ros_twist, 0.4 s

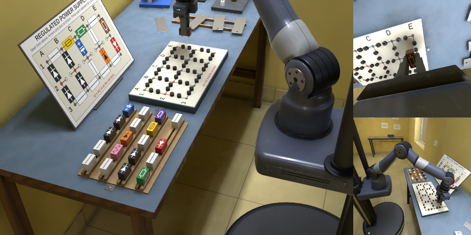R 543 -343 94, -1 0 -100, 3 -100 0, 19. Base. Camera 6 1090 909, 30 -72 -62, -94 -35 -4

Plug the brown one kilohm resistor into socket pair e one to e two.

twist: {linear: {x: 0.007, y: -0.029, z: -0.074}, angular: {x: 0.00, y: -0.01, z: -0.09}}
gripper: {position: 0.010}
cmd_vel: {linear: {x: 0.000, y: 0.000}, angular: {z: 0.000}}
